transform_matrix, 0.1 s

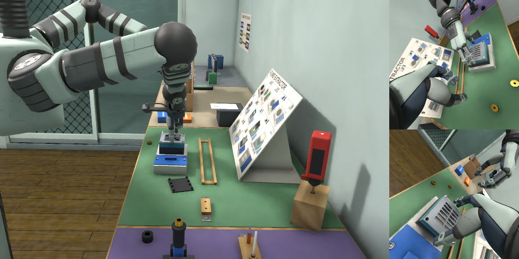R 461 -79 80, 1 0 -100, 53 85 1, 81, tips 13 -10 103, 20 90 104, 5 90 105, -8 34 55. L 533 46 144, 0 0 -100, -19 98 0, 32, tips 13 -17 104, 20 -61 105, 5 -61 105, -8 -34 55. Base. Camera -9 -966 495, 49 79 -36, 85 -52 3
right matrix: -0.847 0.532 0.012 0.461 0.532 0.847 0.000 -0.079 -0.010 0.006 -1.000 0.080; gripper: 0.081; thumb: 0.013 -0.010 0.103; index: 0.020 0.090 0.104; middle: 0.005 0.090 0.105; ring: -0.008 0.034 0.055
left matrix: -0.982 -0.188 0.001 0.533 -0.188 0.982 -0.003 0.046 0.000 -0.004 -1.000 0.144; gripper: 0.032; thumb: 0.013 -0.017 0.104; index: 0.020 -0.061 0.105; middle: 0.005 -0.061 0.105; ring: -0.008 -0.034 0.055
base: 0.000 0.000 0.000

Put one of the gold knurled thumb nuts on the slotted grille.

right matrix: -0.828 0.561 0.011 0.452 0.561 0.828 -0.001 -0.099 -0.009 0.006 -1.000 0.104
left matrix: -0.992 -0.128 -0.001 0.529 -0.128 0.992 -0.003 0.064 0.001 -0.003 -1.000 0.113; gripper: 0.033; thumb: 0.013 -0.016 0.104; index: 0.020 -0.062 0.105; middle: 0.006 -0.062 0.105
